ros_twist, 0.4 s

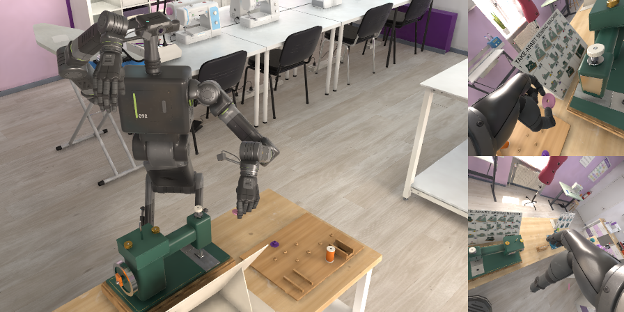R 504 9 667, 0 0 -100, 100 0 0, 96, tips 15 -12 123, 21 106 124, 4 106 125, -13 107 122, -28 104 102. L 479 369 229, 7 -17 -98, -99 -9 -5, 17, tips 17 -24 107, 18 -67 107, 6 -45 63, -10 -43 56, -22 -41 51. Base. Camera 1805 440 1280, -85 -5 -52, -6 100 -1

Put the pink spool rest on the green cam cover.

right_twist: {linear: {x: 0.001, y: 0.000, z: 0.000}, angular: {x: 0.00, y: 0.00, z: 0.00}}
right_gripper: {position: 0.096}
right_thumb: {thumb_x: 0.000, thumb_y: 0.000, thumb_z: 0.000}
right_index: {index_x: 0.000, index_y: 0.000, index_z: 0.000}
right_middle: {middle_x: 0.000, middle_y: 0.000, middle_z: 0.000}
right_ring: {ring_x: 0.000, ring_y: 0.000, ring_z: 0.000}
right_little: {little_x: 0.000, little_y: 0.000, little_z: 0.000}
left_twist: {linear: {x: 0.138, y: -0.145, z: 0.138}, angular: {x: 0.06, y: 0.03, z: 0.07}}
left_gripper: {position: 0.002}
left_thumb: {thumb_x: 0.000, thumb_y: -0.004, thumb_z: 0.001}
left_index: {index_x: 0.000, index_y: 0.000, index_z: 0.000}
left_middle: {middle_x: 0.000, middle_y: 0.000, middle_z: 0.000}
left_ring: {ring_x: 0.000, ring_y: 0.000, ring_z: 0.000}
left_little: {little_x: 0.000, little_y: 0.000, little_z: 0.000}
cmd_vel: {linear: {x: 0.000, y: 0.000}, angular: {z: 0.000}}
